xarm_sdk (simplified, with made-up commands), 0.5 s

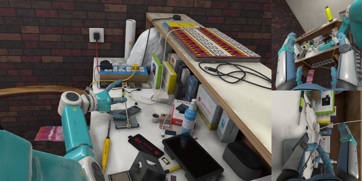R 571 -526 64, 44 -87 -23, -62 -48 63, 0, tips 0 -4 121, 75 0 122, 0 7 122, -67 0 125. L 338 62 346, 8 -99 -7, -95 -10 31, 126, tips 0 73 123, 73 0 123, 0 -73 123, -73 0 123. Camera -131 -443 528, 85 -16 -51, -14 -99 7
right.set_servo_cartesian([571.3, -525.6, 64.0, 110.2, -48.2, 11.7])
right.set_gripper_position(0)
right.move_thumb(0.0, -3.9, 120.5)
right.move_index(75.1, 0.0, 121.8)
right.move_middle(0.0, 6.8, 122.2)
right.move_ring(-66.8, 0.0, 125.1)
left.set_servo_cartesian([338.4, 61.8, 345.6, 102.6, -71.6, -7.3])
left.set_gripper_position(850)
left.move_thumb(0.0, 72.7, 123.1)
left.move_index(72.8, 0.0, 123.1)
left.move_middle(0.0, -72.8, 123.1)
left.move_ring(-72.8, 0.0, 123.1)

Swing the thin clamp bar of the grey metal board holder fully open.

right.set_servo_cartesian([570.1, -530.2, 57.8, 109.1, -47.5, 16.9])
right.move_thumb(0.0, 17.4, 102.6)
right.move_index(75.2, 0.0, 121.7)
right.move_middle(0.0, -26.2, 89.6)
right.move_ring(-75.7, 0.0, 122.0)
left.set_servo_cartesian([338.9, 61.0, 345.4, 102.8, -71.6, -7.4])
